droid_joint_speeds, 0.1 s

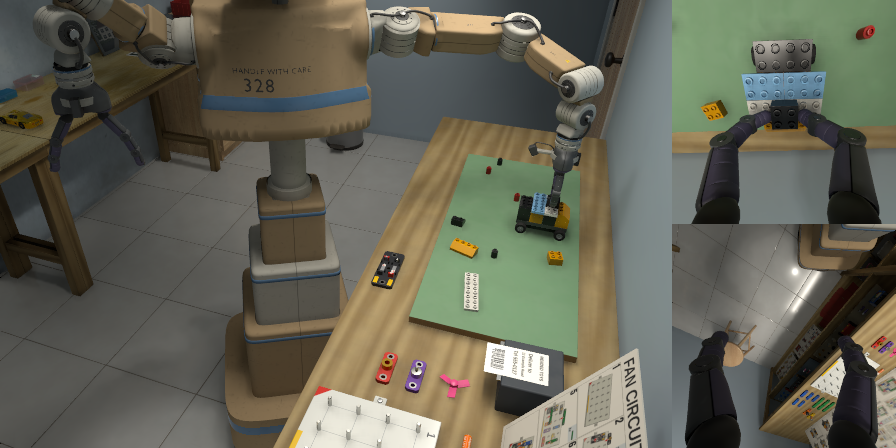R joints -37 147 45 85 -84 42 37, 404 -369 404, 0 0 -100, 0 100 0, 126, tips 0 -74 146, 0 74 147. L joints 64 88 -83 69 -71 6 43, 229 668 119, 1 0 -100, -87 49 -1, 29, tips 0 24 145, 0 -22 146. Torso joints 587. Base. Camera 1369 -84 892, -81 13 -57, 16 99 0

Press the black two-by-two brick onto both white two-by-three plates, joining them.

[0.00, -0.01, 0.00, 0.01, 0.00, 0.00, 0.00, 0.00, 0.000, 0.000, 0.000, 0.000, 0.000, 0.000, 0.00, 0.01, 0.00, 0.02, 0.00, 0.00, 0.01, 0.74, 0.000, 0.000, 0.000, 0.000, 0.000, 0.000, 0.000, 0.000, 0.000, 0.00]
